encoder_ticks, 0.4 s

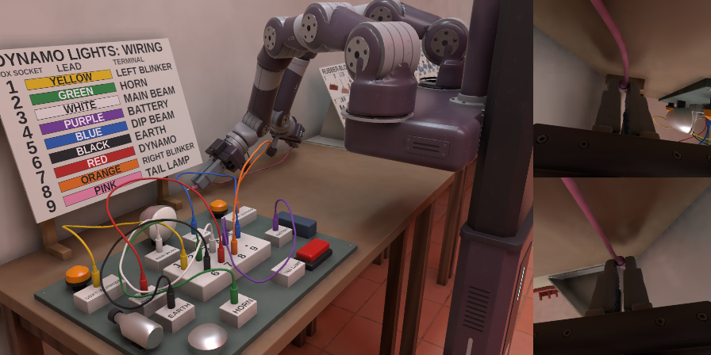R joints -11 72 15 72 100 -55 -20, 544 -280 40, 22 -78 -59, 97 22 7, 11. L joints -24 76 11 68 113 -62 -26, 533 178 40, 22 79 -57, -97 25 -2, 11. Torso joints 806. Base. Camera -286 1004 468, 56 -76 -34, -81 -59 0
1924,2863,2220,2873,3186,1420,1819,11,1775,2916,2174,2816,3338,1338,1748,11,806,0,0,2048

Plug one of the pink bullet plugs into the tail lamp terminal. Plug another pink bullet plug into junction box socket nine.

1930,2727,2287,2956,3169,1475,2136,0,1752,2760,2253,2949,3310,1405,2056,0,806,0,0,2048
